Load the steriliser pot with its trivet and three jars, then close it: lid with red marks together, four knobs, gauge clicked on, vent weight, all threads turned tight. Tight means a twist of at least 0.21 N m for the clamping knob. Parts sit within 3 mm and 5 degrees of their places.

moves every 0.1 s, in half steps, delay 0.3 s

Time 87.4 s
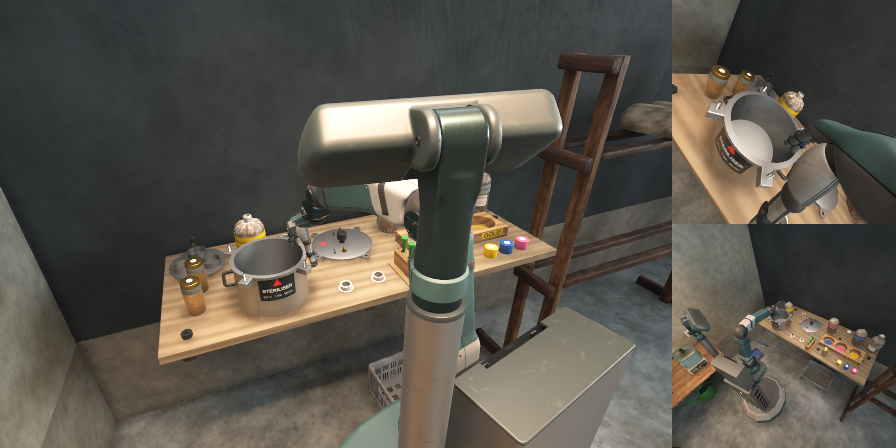C528 R473639470500600500447500585096t515488623i521606624m504606625e536567373

hold
B504500502
B513500506
B526500512
B538501518
B548501523
B556501526
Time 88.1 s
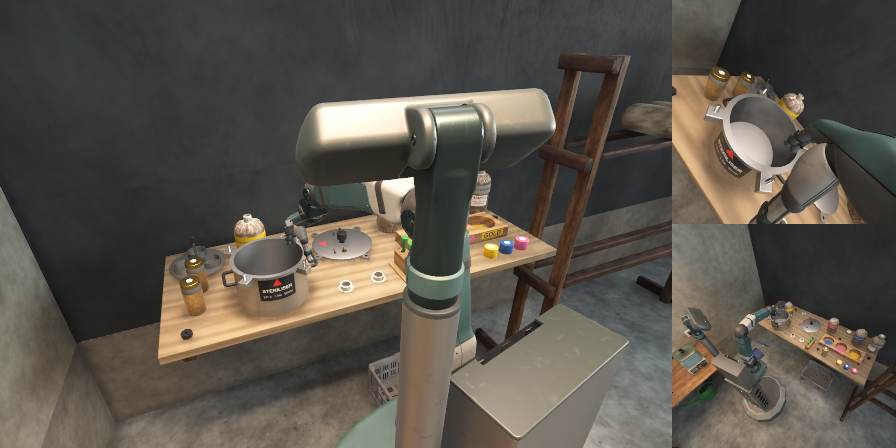C528 R470639472500600501446500584096t515488623i521606624m504606625e535567375

B561502528
B563502530
R498500499 B562502528
B559501526
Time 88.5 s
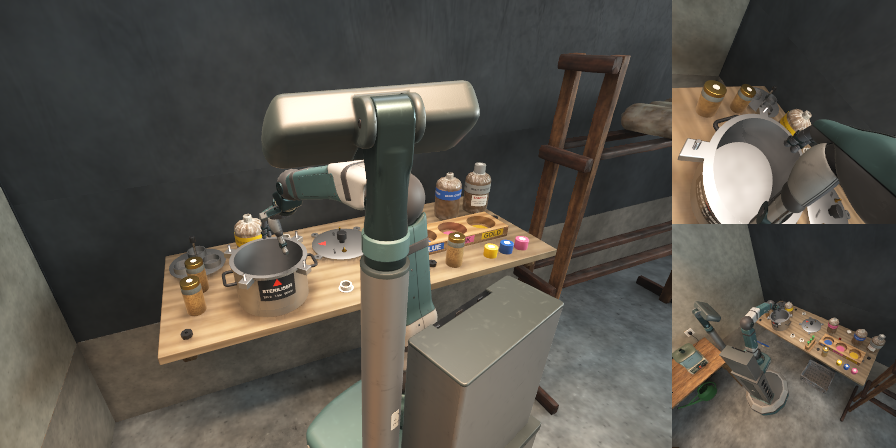C528 R449639484500600500440500580096t515488623i521606624m504606625e522567391

B553501524
B544501521
B533501516
B521500509
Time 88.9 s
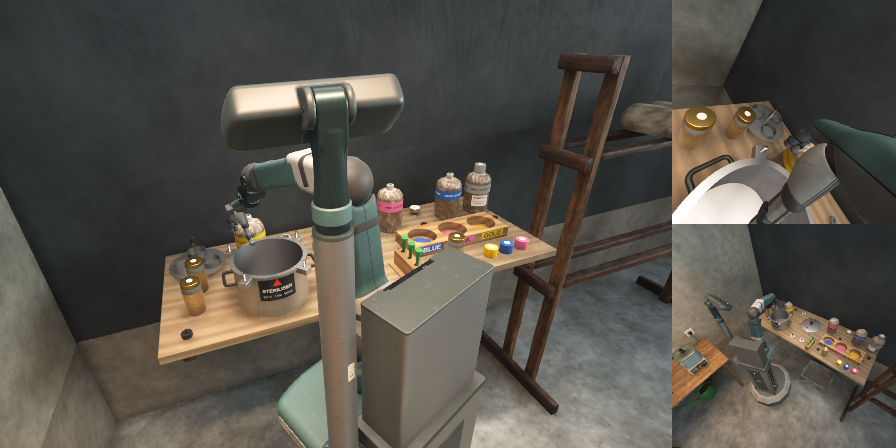C528 R423639497500600500434500575096t515488623i521606624m504606625e503567410

hold
hold
R503498497
hold
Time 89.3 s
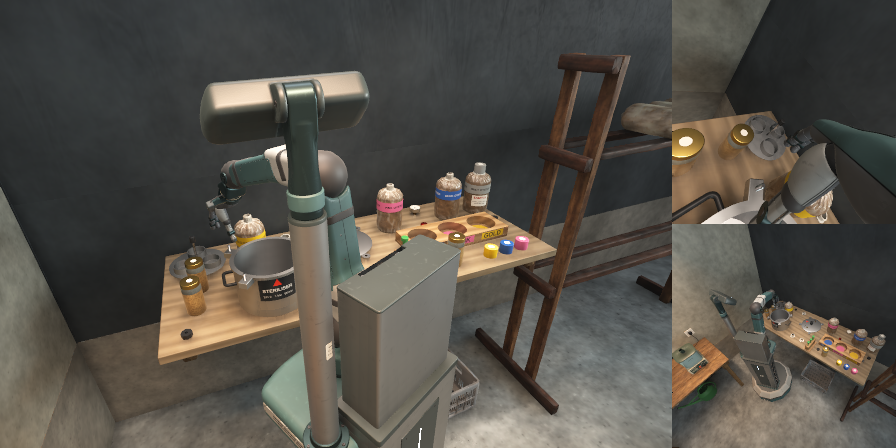C528 R409639502501600500430500572096t515488623i521606624m504606625e492567421

hold
hold
hold
hold
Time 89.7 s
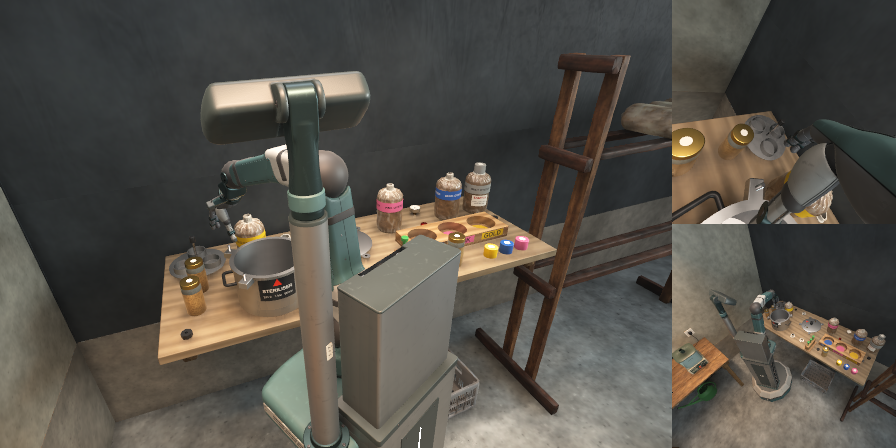C528 R410639502500600500431500572096t515488623i521606624m504606625e492567421

Ri501500500m501500500
Ri502500500m502500500
Ri502500500
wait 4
R493498506t500505501i500493501m500494500
R484494515t500511501i500485501m500488500
R467488530499502502500t500514501i501486501m500488500
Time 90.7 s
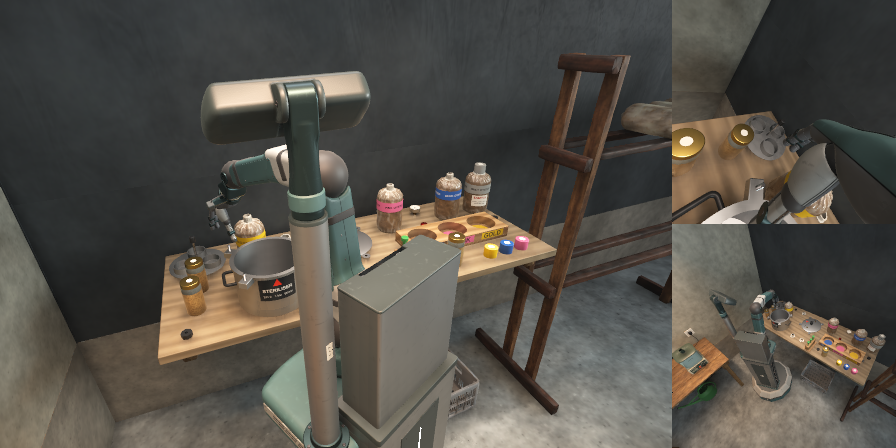C528 R410639502500600500431500572096t515488623i523606624m506606625e492567421

R453482544t500513500i501489500m500488500
R439478558497502501500t500512500i500489500m500488500
R429476567497504501500t500512500i500489500m501488500
R425482572499504504500t500506500i500500499
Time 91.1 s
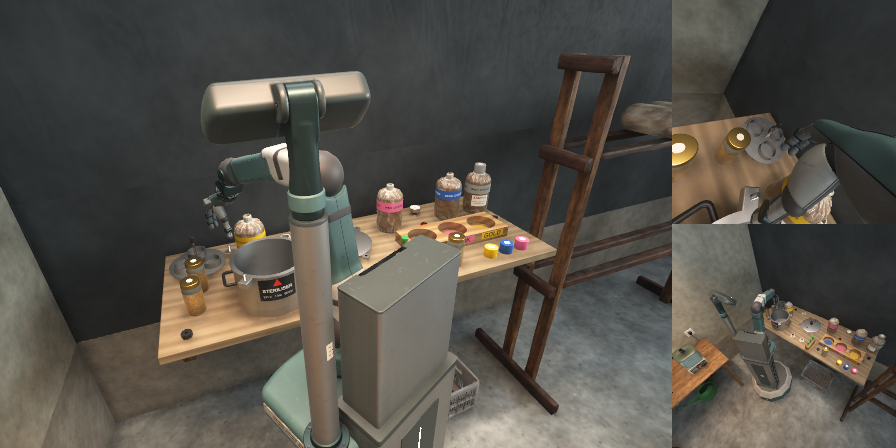C528 R406637505500600500431500572081t515498624i523592626m506596625e489568424

R425490572t500512499i500496499m500495499
R423504571499502502500t500503500i500496500m500496500
R423520571499502504500t500499500i500498500m500499500
R427538566t501516497i499491499m500490498
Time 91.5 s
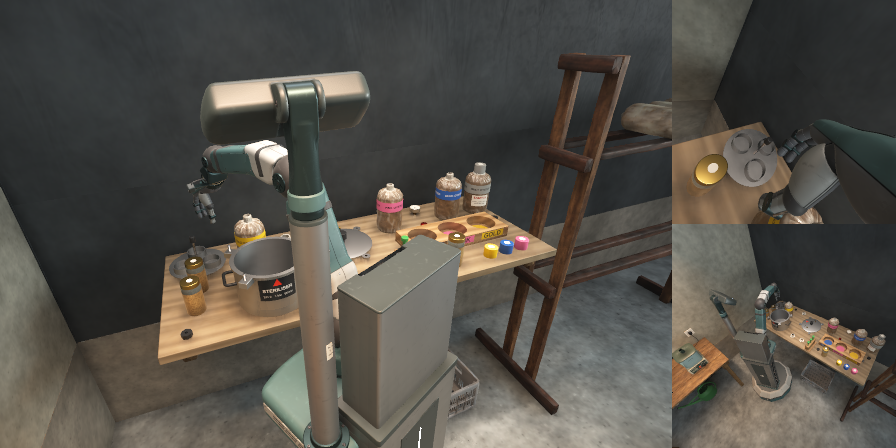C528 R392633519499600498433501574055t515512624i524581625m507582625e476574437

R435552557500502504500t500501500i500499500m500499500
R449560543t501513498i499493499m500494499
R466560528t499492501i500503501m500503501
R484544513
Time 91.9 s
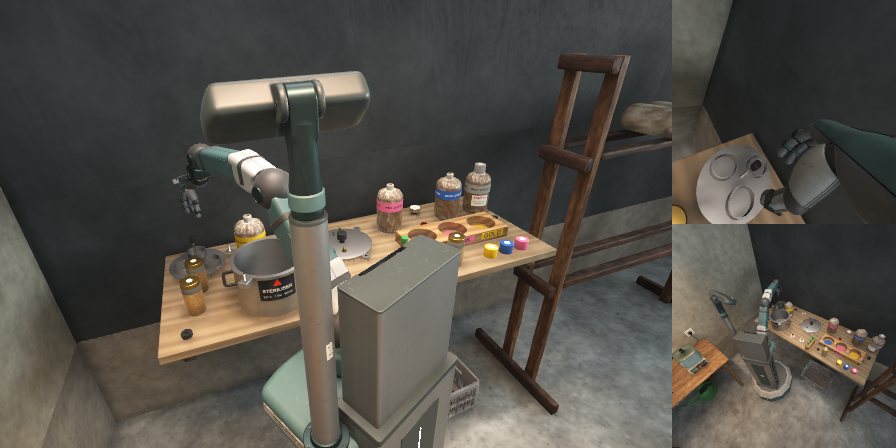C528 R375637534498600497434501575044t515518624i524577625m507577625e460588453

R494528504i501504501
R500514500
hold
hold
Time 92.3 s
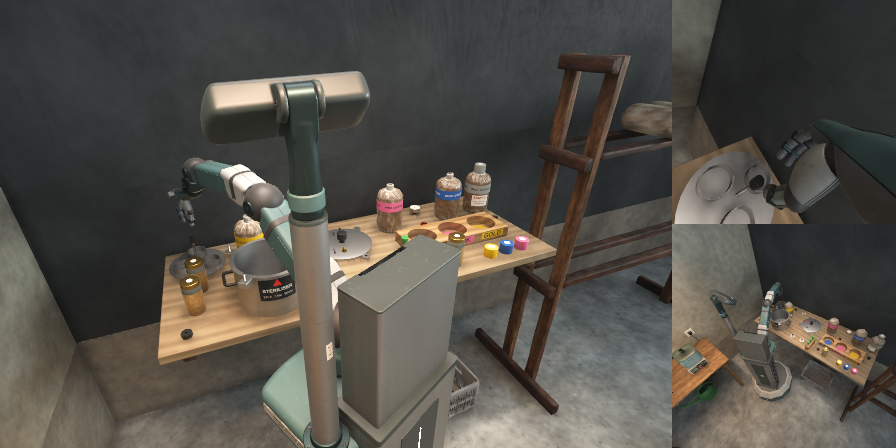C528 R367649540497600497434501575041t515520624i523576625m507576625e453598460

hold
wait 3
R499510502
R499522502
R499536504
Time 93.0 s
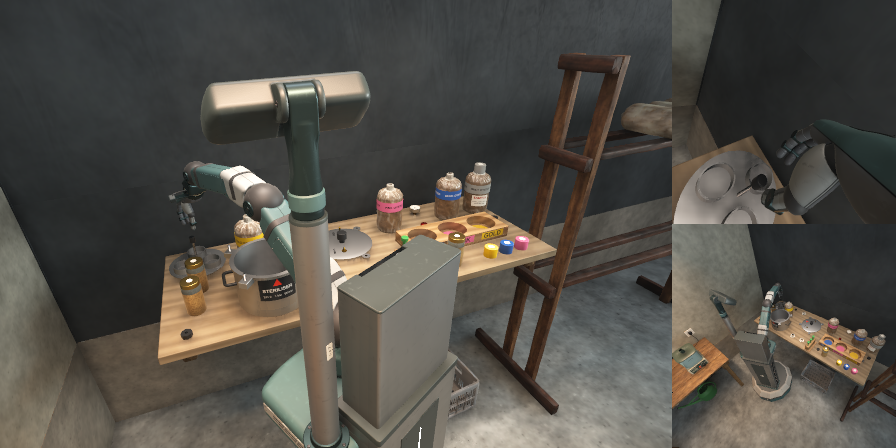C528 R367651540497600497434500575046t515516624i524577626m507577625e453598460

R499544504t501506500i500494500m500495500
R497546501
R498542499
R499534497t500506499i499497499m500498499
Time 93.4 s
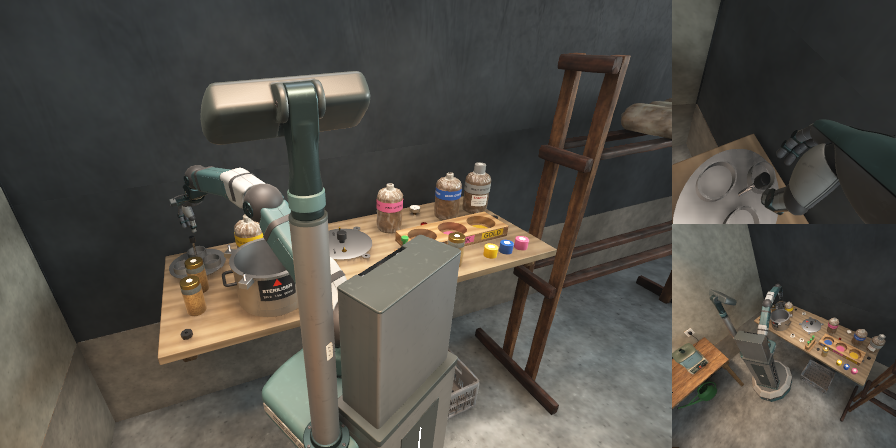C528 R367655541497600497434500575046t515516624i524577626m507577625e453599460

R500522500t500501500i500499500m500499500
R500512500t500506499i500496499m500497499
Rt500498501i500501500m500500501
hold
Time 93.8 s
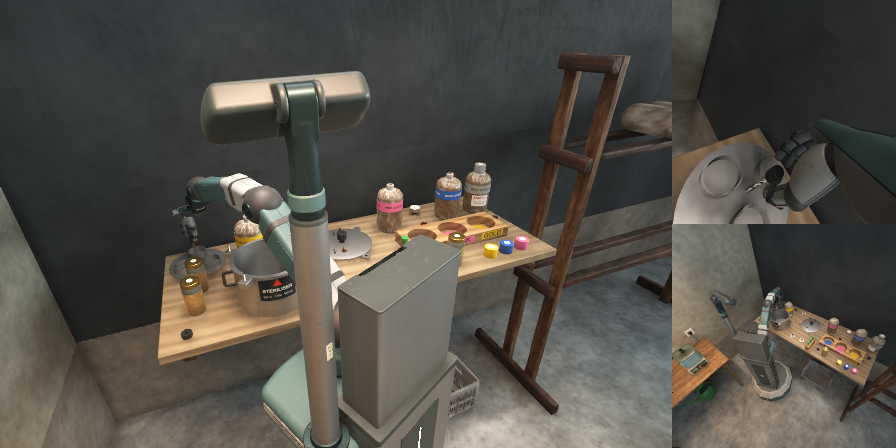C528 R367664541497600497434500575034t515523624i524571625m507572625e452600461

Rt500503501i500497501m500497501
Rt500505500i500496500m500495500
Rt500506500i500495500m500495500
Rt500506500i500494500m500495500
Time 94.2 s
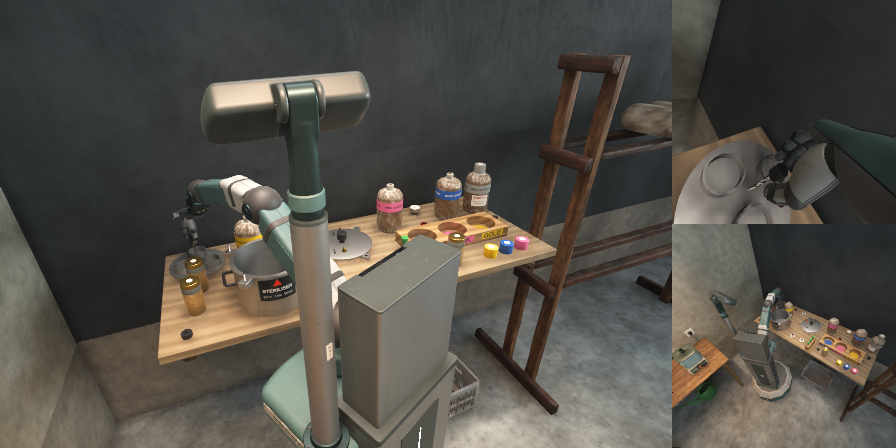C528 R367666541497600497434500575033t515523625i524571625m507571625e452600461

Rm500495500
Rt500505500i500495500m500495500
Ri500494500m500495500
Rt500500499i500499500m500495500
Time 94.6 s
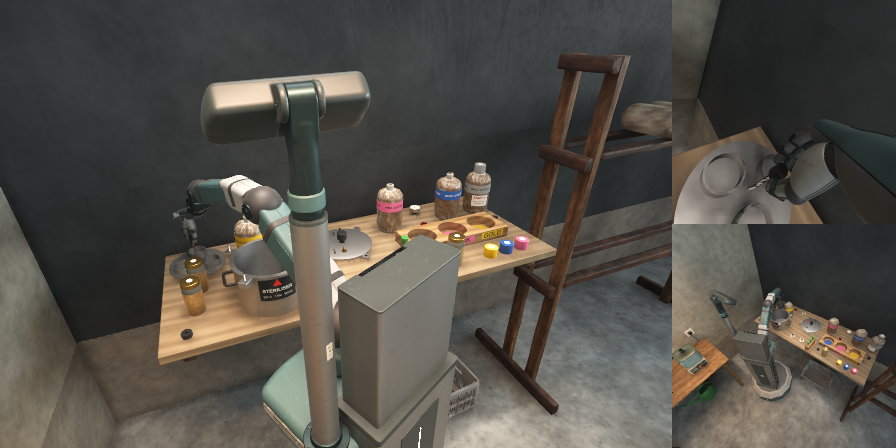C528 R367666541497600497434500575019t515530625i524564626m506565625e452600461

Rt500506498i499497499m500498499
Rt501517495i498493497m499494497
Rt502525491i498489496m499491495
hold
Rt503523491i498488496m500490495
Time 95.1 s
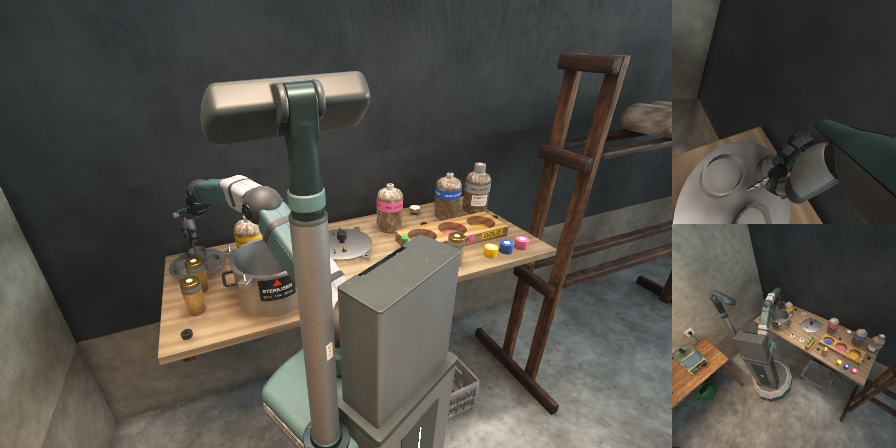C528 R367666541497600497434500575014t515532625i524561626m507560626e452600461

Rt503523491
Rt503524491i498487495m500489495
hold
Rt503525490
R500498500m499488494
R498488499i497487495
R498476499
R498452499
R500432500
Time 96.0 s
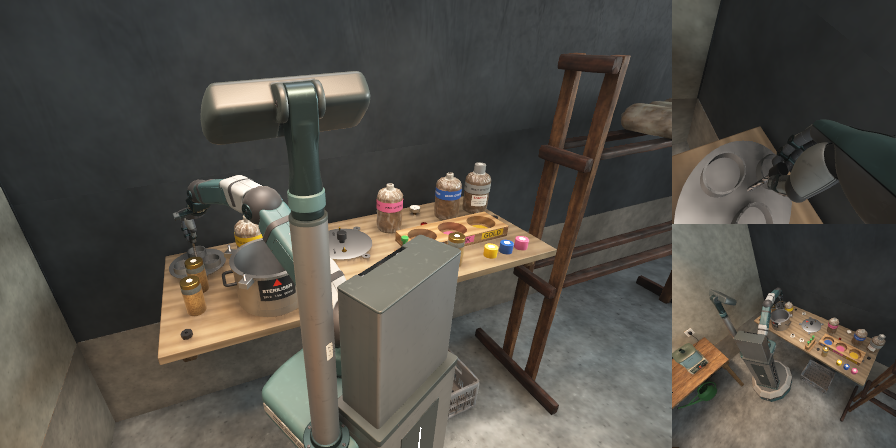C528 R367666541497600497434500575011t515534624i524560625m507560625e452600461

R500422500
R502426501
R501444498
R501466498
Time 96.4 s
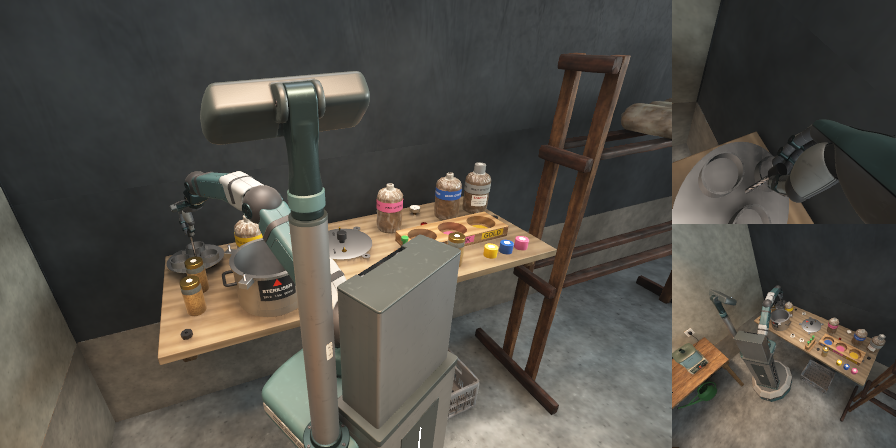C528 R366657541496600497434500575011t515534624i524560625m506559625e452599460

R501482498
hold
hold
hold
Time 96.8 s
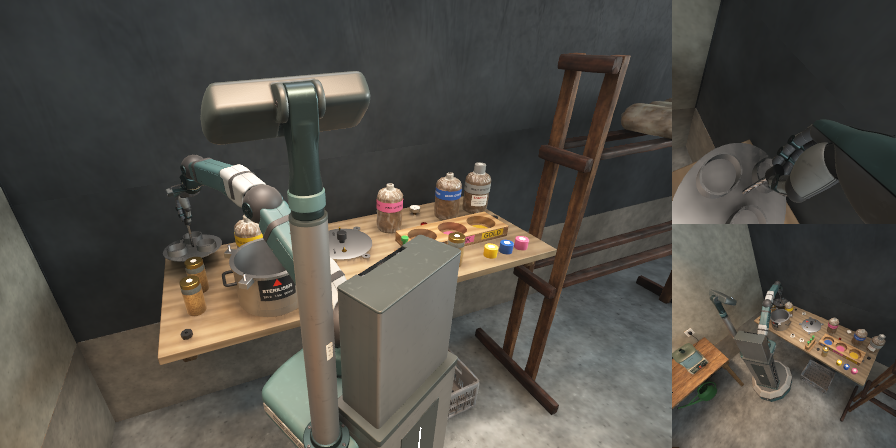C528 R366645541496600497434500575011t515534624i524561625m506559625e452599460

R500494500
R500482500e500484500
R500466500e500466500
R501450498e500456500
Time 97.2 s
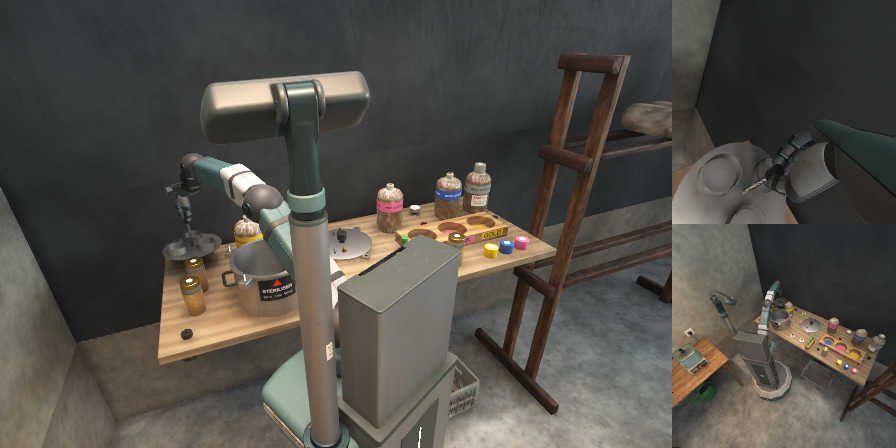C528 R366645541497600497434500575011t515534624i524561625m506559625e452599460

R501444498e500458500
R500446500t503525490i497485495m500490496e500460500
R500456500e500460500
R500458500e500460500
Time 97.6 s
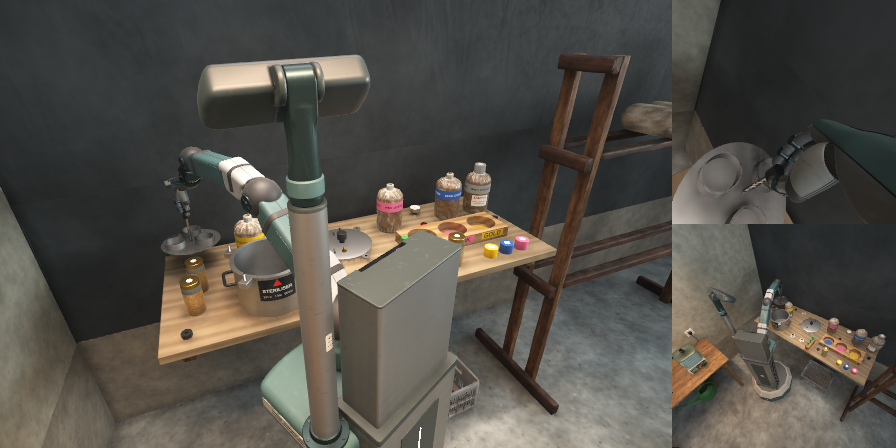C528 R366638541496600497434500575011t515534624i524561625m506559625e452593460

R501458498e500458500
R501468498e501456498
R500484500e501472498
R500494500
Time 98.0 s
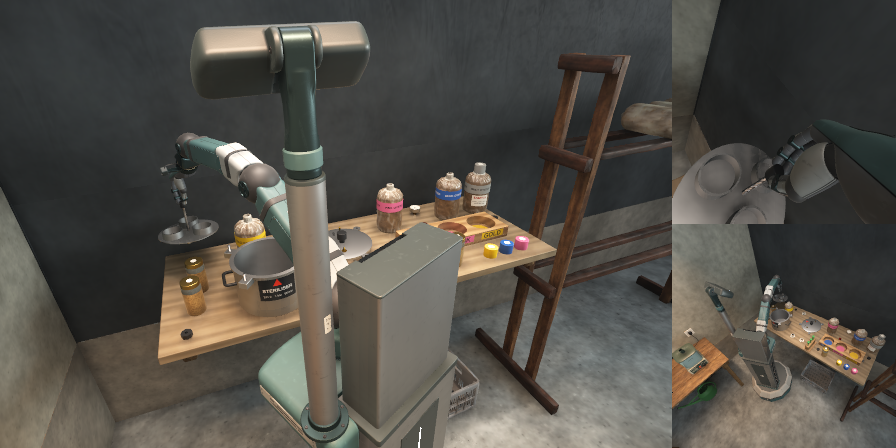C528 R366628541496600497434500575011t515534624i524561626m506559625e452584461

hold
hold
hold
B499500500
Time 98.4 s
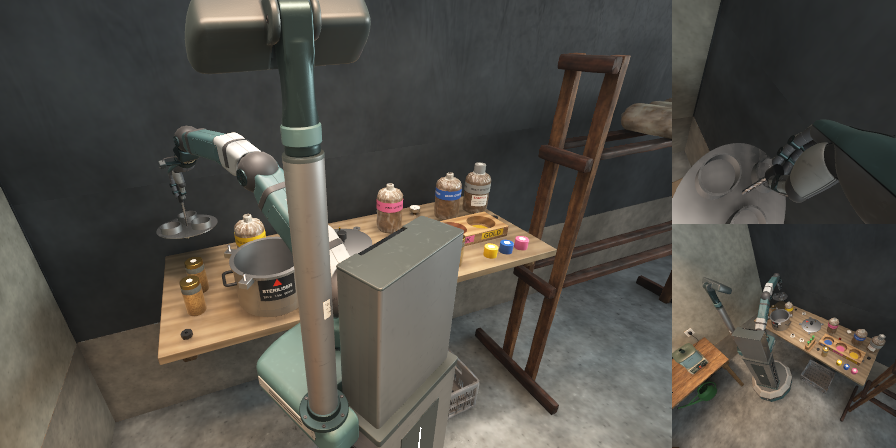C528 R366624541497600497434500575011t515534624i524561626m506559625e452578460

B492500504
B478500511
B462499518
B451499522
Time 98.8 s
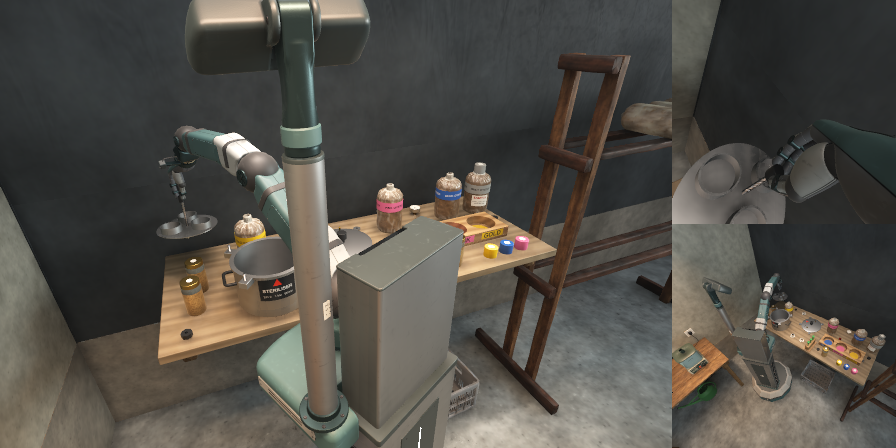C528 R366624541497600497434500575011t515534624i524561626m506559625e452578460

R502494494 B449499523
B454499521
B465500517
R499498502 B481500508
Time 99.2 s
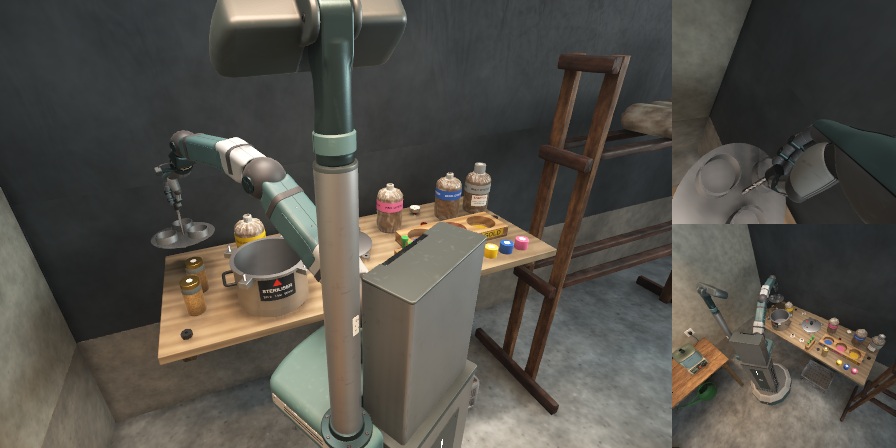C528 R369624522497600497430500571011t515534624i524561626m506559625e460579447

hold
hold
hold
R502494496
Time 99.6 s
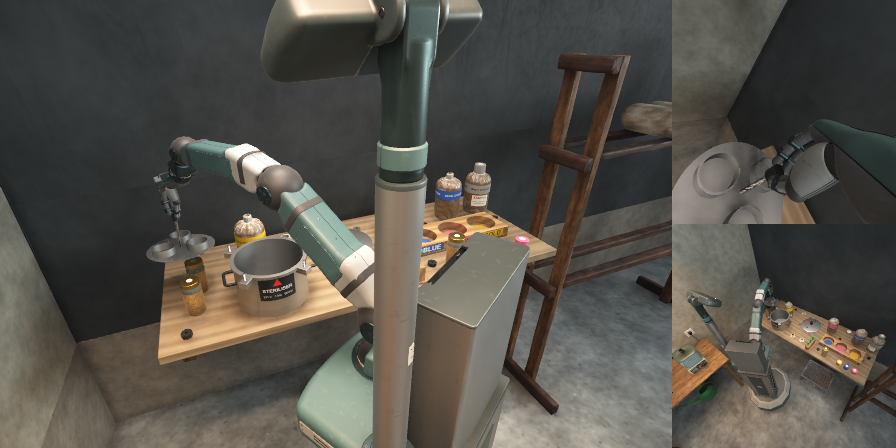C528 R375623504497600497427500568011t515534624i524561626m506559625e469578434

hold
hold
hold
hold
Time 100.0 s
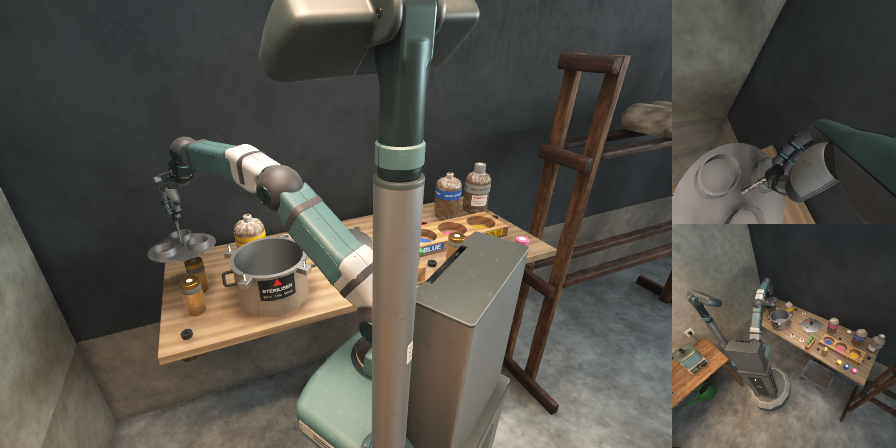C528 R375624505497600497427500568011t515534624i524561626m506559625e469578434

hold
Rt504525490i497484493m499490495
R505488498
R511474497
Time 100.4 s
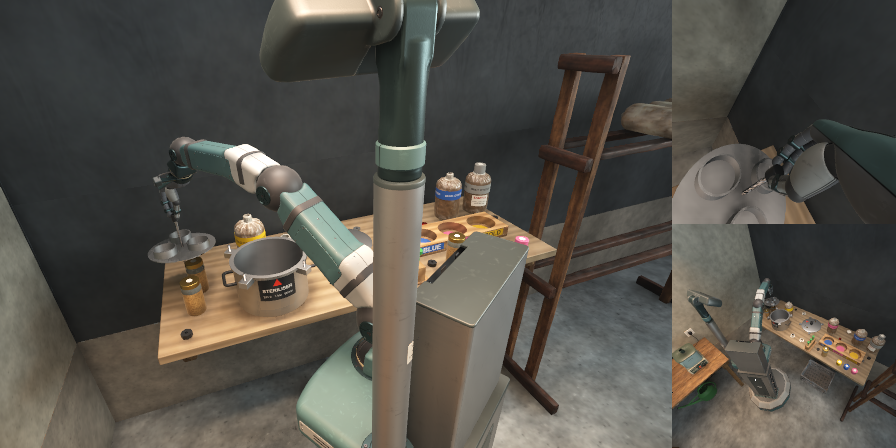C528 R374624505497600497427500568011t515534624i524561626m506559625e468578434

R523454494
R537436490500502500500
R552422486
R565416484501502498500
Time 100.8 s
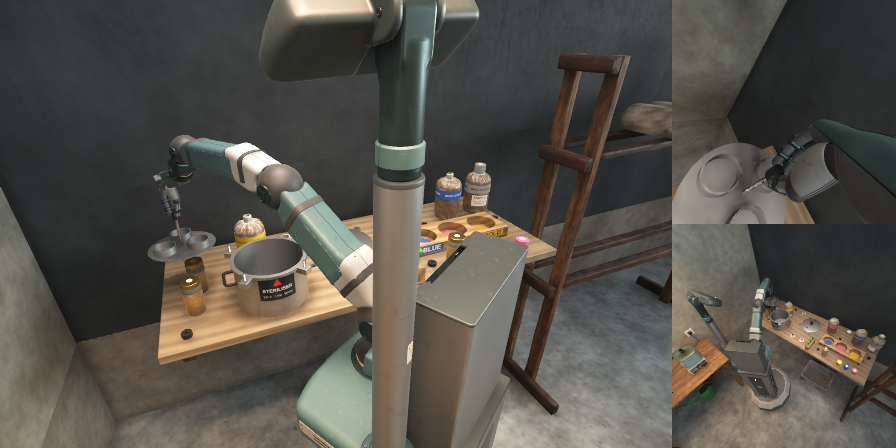C528 R375622505497600497427500568010t515534624i524560625m506559625e469577433

R576422483502502496500
R585432483502502496500
R594446483503502495500
R601460482505500496500
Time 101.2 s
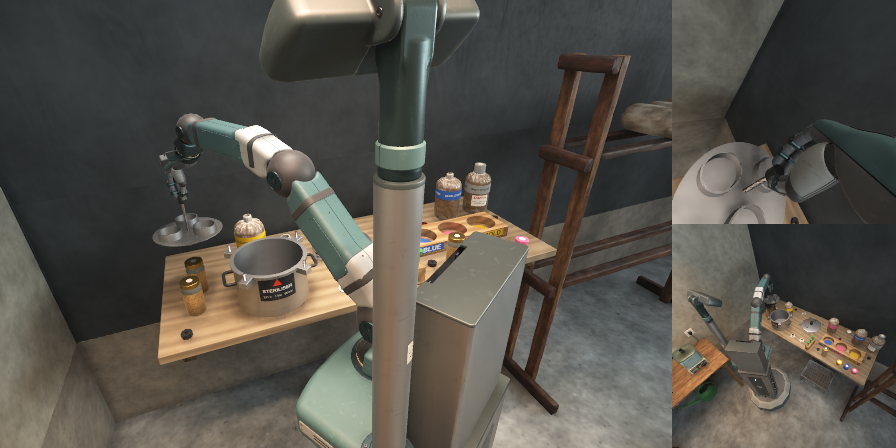C528 R386607502497600497428500569010t515534624i524560625m506559625e477568429

R605476484505500494500
R607488483505500494500
R605508484505500494500
R601526486504502493500
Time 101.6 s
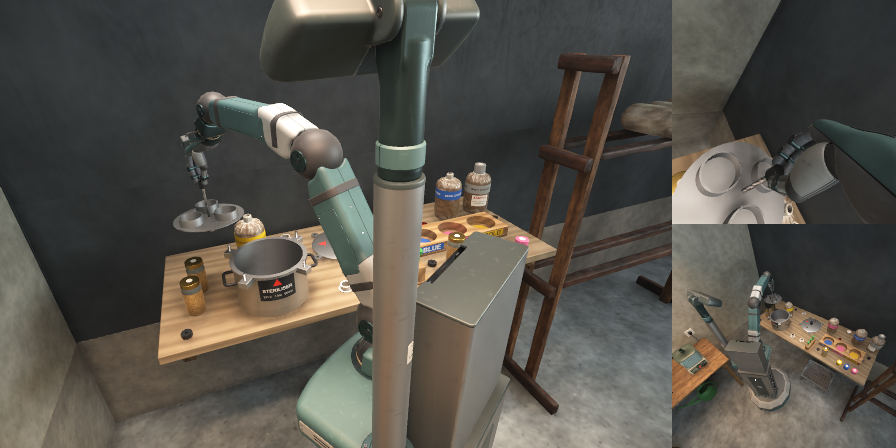C528 R406595498500600500428499570010t515534624i524560625m506559625e492556419

R591548488503504495500
R578564493502506496500
R552570495
R528566498499502497500
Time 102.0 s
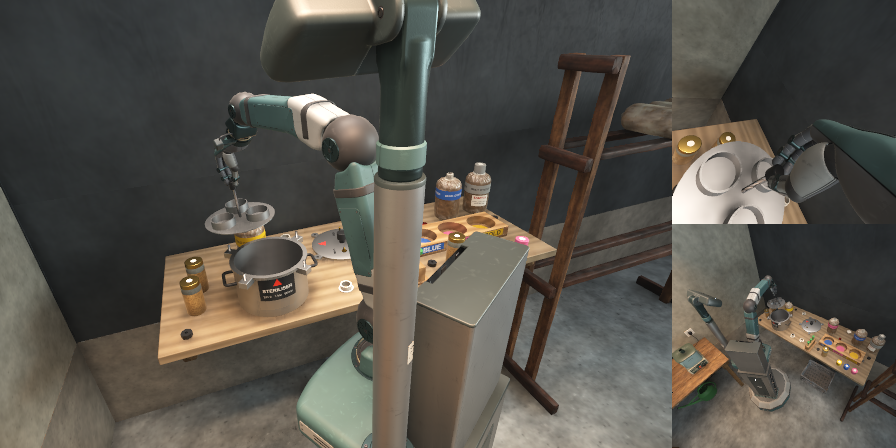C528 R428597494504600505429499570010t515534624i524560625m506559625e507549407

R511550501
R504530502500500500500
R502512501
R502502501
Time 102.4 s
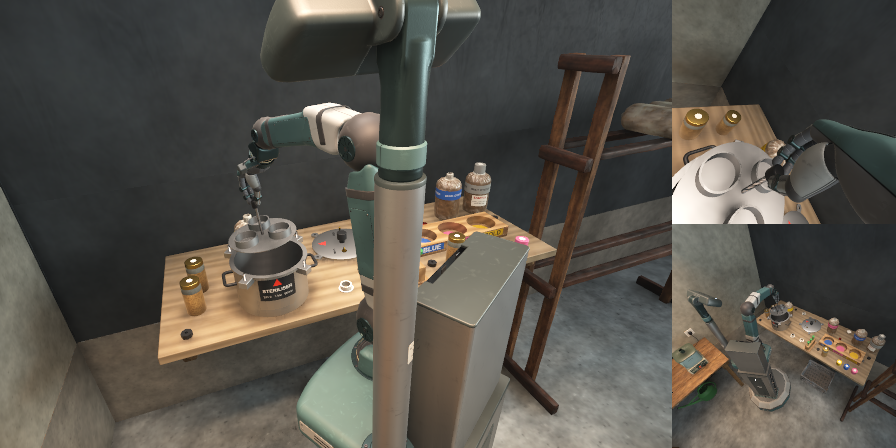C528 R440612493506600506431500573010t515534624i524560625m506558625e512547402

hold
hold
hold
R501498503496500498500
